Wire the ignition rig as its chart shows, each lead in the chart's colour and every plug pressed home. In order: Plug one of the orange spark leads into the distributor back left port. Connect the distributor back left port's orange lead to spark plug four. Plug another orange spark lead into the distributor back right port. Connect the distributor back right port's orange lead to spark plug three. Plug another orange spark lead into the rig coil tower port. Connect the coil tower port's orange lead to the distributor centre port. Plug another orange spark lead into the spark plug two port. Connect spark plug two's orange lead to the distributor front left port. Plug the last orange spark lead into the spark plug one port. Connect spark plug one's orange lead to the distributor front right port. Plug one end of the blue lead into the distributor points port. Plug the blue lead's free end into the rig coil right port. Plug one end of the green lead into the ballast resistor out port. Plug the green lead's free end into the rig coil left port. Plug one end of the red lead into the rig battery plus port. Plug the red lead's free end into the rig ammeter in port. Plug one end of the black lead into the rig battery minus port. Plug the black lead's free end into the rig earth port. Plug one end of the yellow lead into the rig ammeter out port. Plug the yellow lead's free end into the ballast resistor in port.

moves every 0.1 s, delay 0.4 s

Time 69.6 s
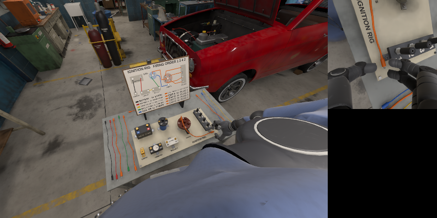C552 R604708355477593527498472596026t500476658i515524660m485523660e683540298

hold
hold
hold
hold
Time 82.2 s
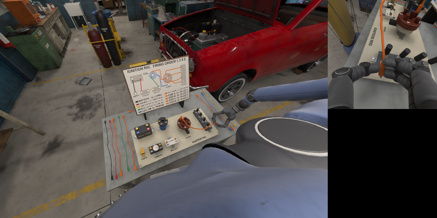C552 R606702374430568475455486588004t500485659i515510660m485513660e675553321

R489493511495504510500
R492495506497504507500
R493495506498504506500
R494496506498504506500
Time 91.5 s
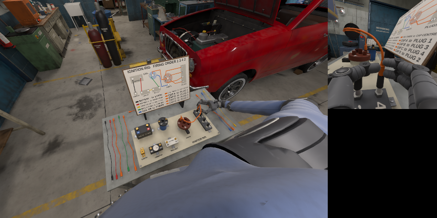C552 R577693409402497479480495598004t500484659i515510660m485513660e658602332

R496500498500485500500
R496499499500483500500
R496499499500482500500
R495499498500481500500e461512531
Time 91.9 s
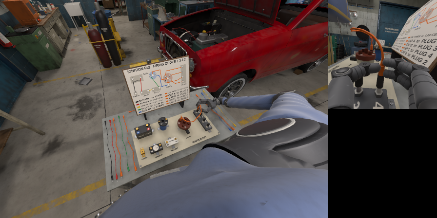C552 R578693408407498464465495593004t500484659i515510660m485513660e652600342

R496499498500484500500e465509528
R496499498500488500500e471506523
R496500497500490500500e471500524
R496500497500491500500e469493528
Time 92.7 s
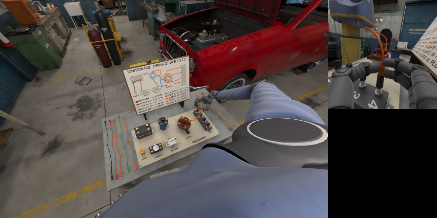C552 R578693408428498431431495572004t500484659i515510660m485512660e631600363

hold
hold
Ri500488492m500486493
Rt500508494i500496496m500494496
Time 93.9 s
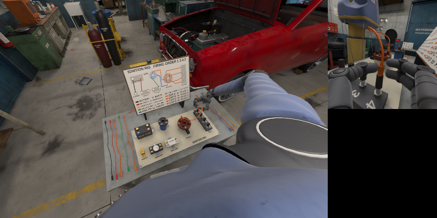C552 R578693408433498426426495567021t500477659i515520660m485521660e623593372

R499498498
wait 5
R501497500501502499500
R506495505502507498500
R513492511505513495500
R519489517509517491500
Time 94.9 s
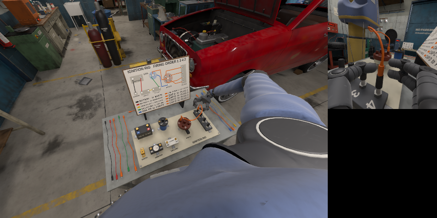C552 R578694407433498426426495567026t500475658i515523660m485524660e623593372

R520487519512517489500
R516488517512513489500
R510490513510508490500
R506492511509505491500
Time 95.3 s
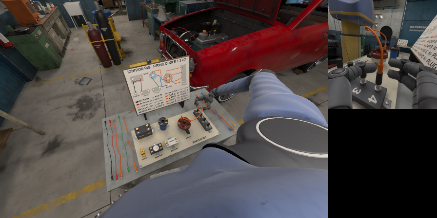C552 R581692411424505435435495576026t500475658i515523660m485524660e628590369

R508492511509504490500
R507493511509503490500
R504494511508501491500
R502497510508500491500
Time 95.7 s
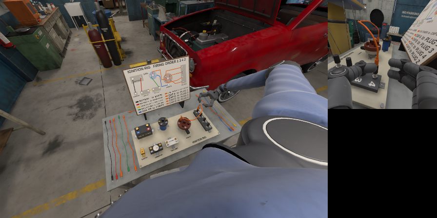C552 R586689419417525450447492584026t500475658i515523660m485524660e640576364

R501498510507499491500
R501497510507499491500
R501497512509498489500
R502497518513497483500
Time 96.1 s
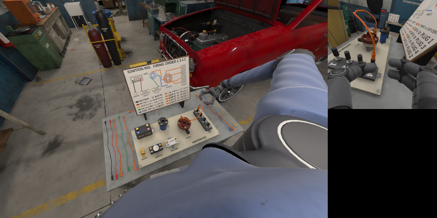C552 R589689423420541456448489585026t500475658i515523660m485524660e642563365

R502499524517494479500
R501500528518490478500
R500502528517485479500
R499504528515481482500
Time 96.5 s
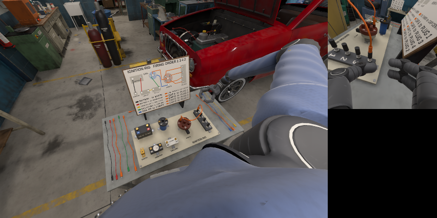C552 R590689429427556461446486583026t500475658i515523660m485524660e640555368

R498506528514477484500e461502529
R498507527514475486500e464508525
R498507525515475488500e473511516
R498506524516475489500e483512511
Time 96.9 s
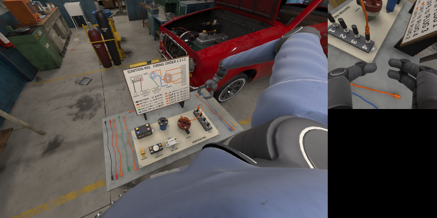C552 R592691441452582469430485570026t500475658i515523660m485524660e634546372

R499508523516474491500e489517507
R498510523514473493500e488521507
R498512523513472494500e489523507
R497514523511471495500e487526506
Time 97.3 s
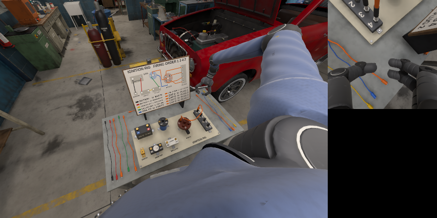C552 R593695452477594475408488538025t500475658i515523660m485524660e624546379

R499515522510470496500e488527506
R499516519509471497500e490526505
R499516517508474498500e490520503
R499520512506482499500e488520504
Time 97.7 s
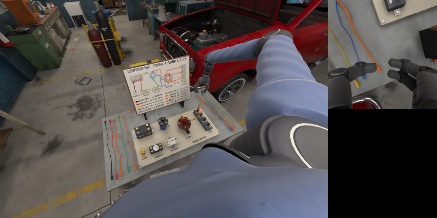C552 R593699463493599488400493498025t500475658i515523660m485524660e621552382

R499520506504490500500e488519505
R499513501
hold
R499499498501500500500
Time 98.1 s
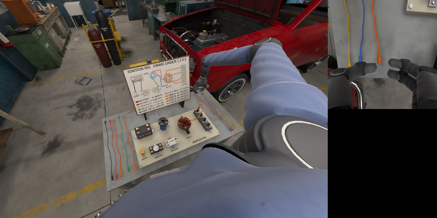C552 R593706472499600498409499460025t500475658i515523660m485524660e618559383

hold
hold
R505510495500497500500
R509522493500494500500
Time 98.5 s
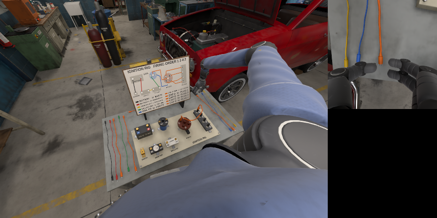C552 R593712473499600500411499455025t500475658i515523660m485524660e616563383

R508526493500495499500
R503522496
R500517498
R499512498
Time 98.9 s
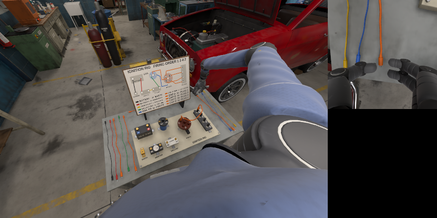C552 R595715472500600500412499452025t500475658i515523660m485524660e616564384

R499504498
Rm500500501
hold
hold
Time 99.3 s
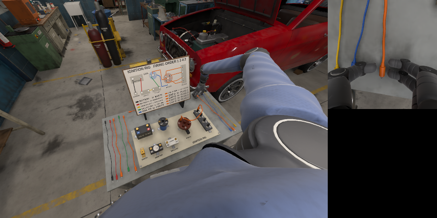C552 R596724471500600500414500449025t500475658i515523660m485524660e613570384

R500501499t500504501i500496501m500496501
hold
Rt500504501i500496501m500496501
R500501498t500503500i500496500m500495500
Rt500503500i500495500m500495500
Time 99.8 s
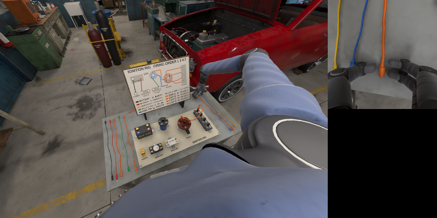C552 R596724472500600500414500449025t500476658i515522659m485523659e613571384

Rt500503500m500495500
Rt500503501i500496501m500496501
Rt500498501i500496501m500501501
Ri500496500
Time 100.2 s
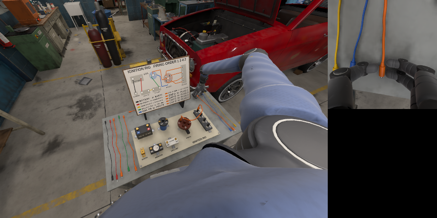C552 R596724472500600500414500449014t500481658i515517659m485517660e613571385

R500501498500500500500i500495500
Ri500495500
Rt500502500i500499500m500499500
Rt500506498i500498499m500496499
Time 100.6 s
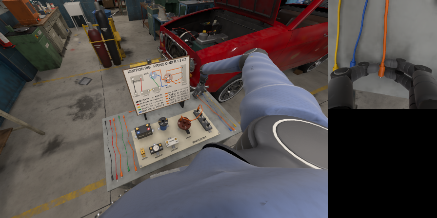C552 R596724472500600500414500449010t500481658i515513660m485515660e613571385

Rt500509496i500496497m500494497
Rt500509496i500495497m500493497
Ri500494497
hold
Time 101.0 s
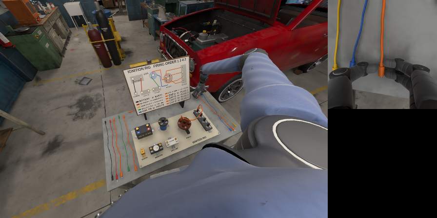C552 R596724472500600500414500449010t500481658i515510660m485515660e613571385

hold
R500489498500503500500t500512494i500491496m500490496
R498479498499508499500t500515492i500488494m500487494
R496475499497517499500t500516491e491493505
R492479498495525498500i500487493m500486493e483501507
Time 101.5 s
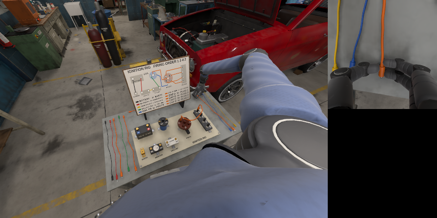C552 R596724472500600500414500449007t500483658i515511659m485514659e613571384

R492483498494531498500e479509508
R492489496493534499500e478516507
R495493495493536500500e478517508
R496496494493535500500
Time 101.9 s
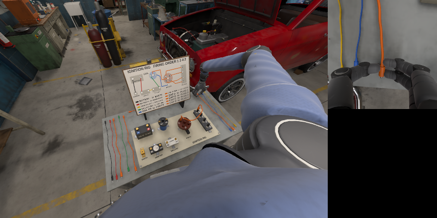C552 R595718472501600498406500465006t500484658i515511659m485514660e614568384

R497495492493534501500
R497495489493534502500
R500495486493535503500
R501496483494534504500
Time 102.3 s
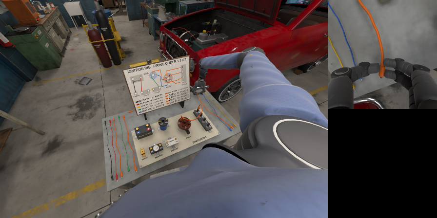C552 R592714471498599489401500513006t500484658i515511660m485514660e610570386

R503495480494533505500
R505493477495533506500e532506481
R508491474496532507500e543502473
R510489470496532508500e550500466
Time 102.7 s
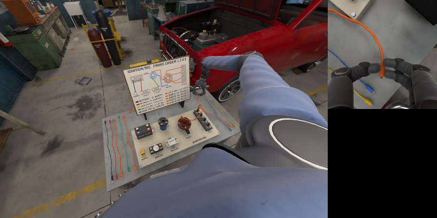C552 R591712467488598483419501559006t500484658i515511660m485514660e610575384

R511487466497530509500
R512485463498529509500
R514484460499527510500
R513483458499526510500
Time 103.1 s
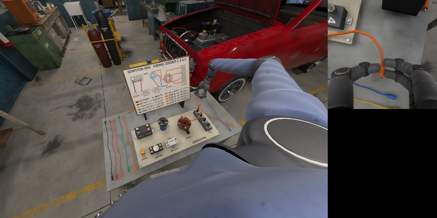C552 R593710458473595485455501589006t500484658i515511660m485514660e626576375

R513481454500524511500
R511481452501523511500
R511481449502522512500
R508481448503520512500
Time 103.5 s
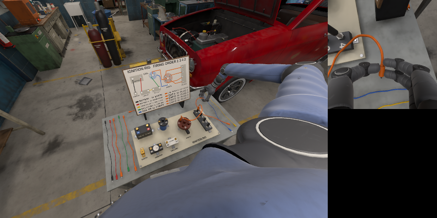C552 R597705444459591497494501600006t500484658i515511660m485514660e651572354

R505481445504518513500
R500482444505517514500e521463456
R494484443506516515500e516470461
R487485443507514517500
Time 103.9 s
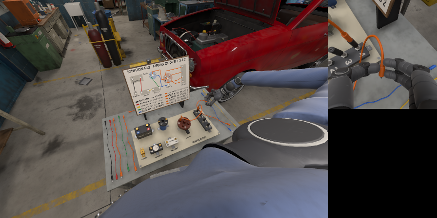C552 R601697425449585513527501596006t500484658i515511660m485514660e670558331

R480488444508512517500
R474490447509510517500
R467490450510508518500
R461491454511506519500
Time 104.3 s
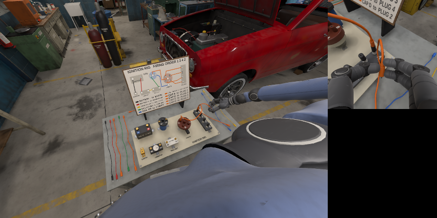C552 R600691404440573532549502587006t500484658i515511660m485514660e679542313

R455491461512504518500
R451490467512502518500
R448488477513500517500
R446486486514499516500
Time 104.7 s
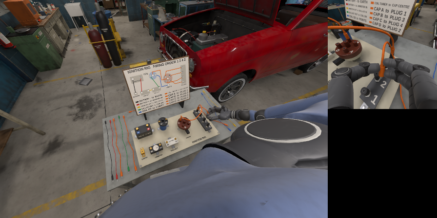C552 R589686384431554548560506580006t500484658i515511660m485514660e680539308

R446483498515497515500
R449482506514495513500
R458484512512495510500
R468489513509496508500
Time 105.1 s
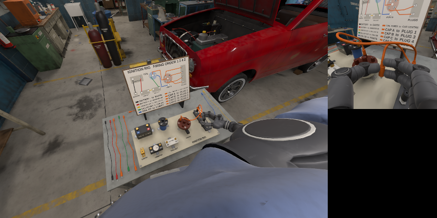C552 R569681374422528556560507580006t500484658i515511660m485514660e677553318

R478497511507497505500
R485503507505498503500
R493502503
R497500500
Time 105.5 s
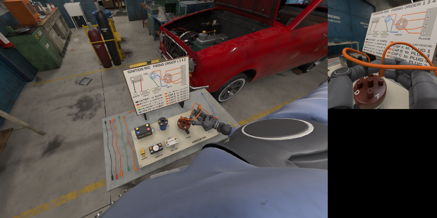C552 R551674377416506554555502584006t500484658i515511660m485514660e670569330

hold
hold
hold
hold
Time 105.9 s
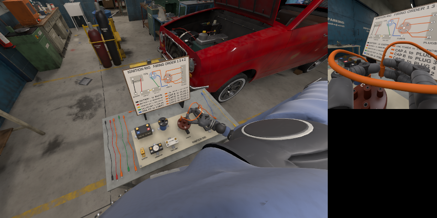C552 R546675380415500552552500585006t500484658i515511660m485514660e666577334

hold
R499502499501494500500e498498505
R499505500503488500500
R500508501503486500500
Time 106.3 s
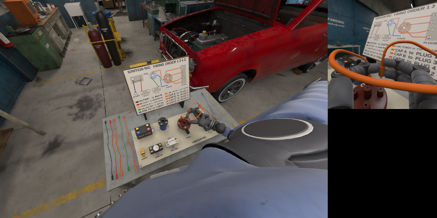C552 R545675380415500553553500585006t500484658i515511660m485514660e665577335

R501510500502488499500
R500511499501492499500
R499511498501496500500
R499507498
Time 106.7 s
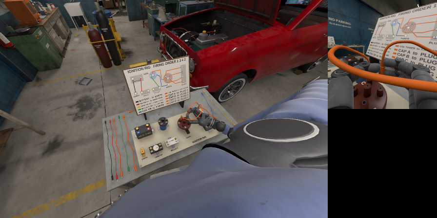C552 R545676380410498543543498590006t500484658i515511660m485514660e665576336

hold
hold
hold
hold
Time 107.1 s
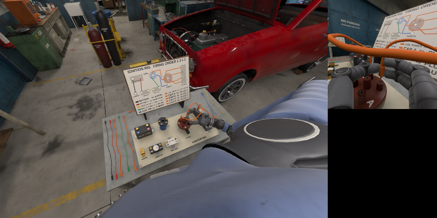C552 R545682380406498534534497594006t500484658i515511660m485514660e663578338

hold
hold
R500502498499500500500
R501505498
